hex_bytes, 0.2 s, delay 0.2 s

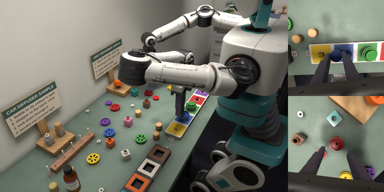R 5 679 1060, 1 100 0, 8 0 100, 64. L 130 654 802, -1 100 -1, 44 1 90, 33. Base. Camera 1538, -3 58 82, 100 5 0

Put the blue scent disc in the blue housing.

80D80782F8038017F38047EA83081F800800800C91800800800
